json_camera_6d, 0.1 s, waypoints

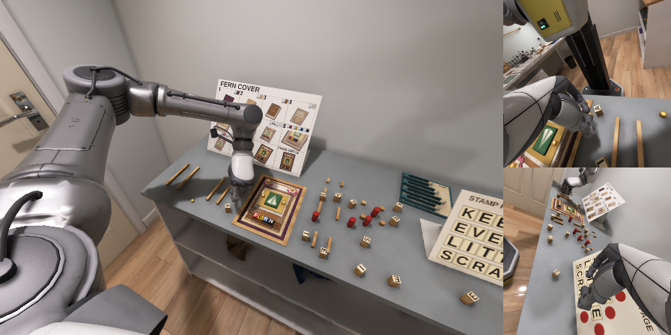R 570 199 358, 0 75 66, -57 -54 62, 9, tips 17 33 122, 18 69 124, 7 47 80, -11 43 71. L -57 89 637, -20 77 61, -20 -64 74, 0, tips 18 -42 123, 19 -62 124, 7 -48 68, -11 -47 60. Base. Head 26 41. Camera 540, 0 -75 -66
{"right": {"position": [0.570, 0.199, 0.358], "rotation": [-0.824, 0.377, -0.423, -0.566, -0.544, 0.619], "gripper": 0.009, "thumb": [0.017, 0.033, 0.122], "index": [0.018, 0.069, 0.124], "middle": [0.007, 0.047, 0.080], "ring": [-0.011, 0.043, 0.071]}, "left": {"position": [-0.057, 0.089, 0.637], "rotation": [-0.959, -0.024, -0.281, -0.201, -0.642, 0.740], "gripper": 0.000, "thumb": [0.018, -0.042, 0.123], "index": [0.019, -0.062, 0.124], "middle": [0.007, -0.048, 0.068], "ring": [-0.011, -0.047, 0.060]}, "base": [0.000, 0.000, 0.000], "head": [0.446, 0.722]}

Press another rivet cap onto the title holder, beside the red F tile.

{"right": {"position": [0.570, 0.199, 0.358], "rotation": [-0.830, 0.372, -0.416, -0.557, -0.549, 0.623], "gripper": 0.010, "thumb": [0.017, 0.033, 0.123], "index": [0.018, 0.069, 0.124], "middle": [0.007, 0.047, 0.079], "ring": [-0.011, 0.044, 0.070]}, "left": {"position": [-0.008, 0.119, 0.611], "rotation": [-0.977, -0.096, -0.192, -0.085, -0.650, 0.755], "gripper": 0.000, "thumb": [0.019, -0.052, 0.118], "index": [0.021, -0.052, 0.119], "middle": [0.007, -0.048, 0.068], "ring": [-0.011, -0.047, 0.061]}, "base": [0.000, 0.000, -0.001], "head": [0.434, 0.722]}
